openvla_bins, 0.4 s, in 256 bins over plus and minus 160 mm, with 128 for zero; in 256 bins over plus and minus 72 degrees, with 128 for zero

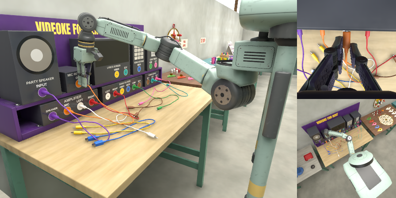R -277 -76 874, -16 91 38, 51 -26 82, 13. Base. Camera 369, 1 -95 -31

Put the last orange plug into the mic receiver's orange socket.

121 126 133 129 128 129 0 128 128 128
